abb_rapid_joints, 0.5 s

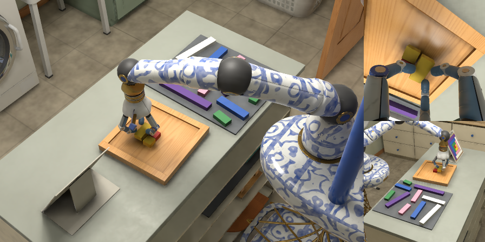R joints -52 58 -43 71 38 68 4, 553 276 48, -5 -3 -100, 100 7 -5, 31, tips 0 -28 134, 17 13 133, -18 13 133. Torso joints 533. Base. Camera -225 1037 1315, 41 -51 -75, -79 -62 -1
MoveAbsJ [-52.0,58.1,-42.5,70.7,37.5,68.3,3.9], vmax, fine, tool0;
g_MoveTo 31.1;
Set_thumb [0.0,-27.5,133.9];
Set_index [17.2,12.5,132.6];
Set_middle [-17.9,12.5,132.6];
Set_torso [533.2];
Set_base [0.0,0.0,0.0];

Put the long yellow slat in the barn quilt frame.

MoveAbsJ [-52.2,58.4,-42.1,71.7,37.8,67.0,3.6], vmax, fine, tool0;
g_MoveTo 16.2;
Set_thumb [0.0,-24.5,131.9];
Set_index [15.8,9.7,131.5];
Set_middle [-16.4,9.7,131.5];
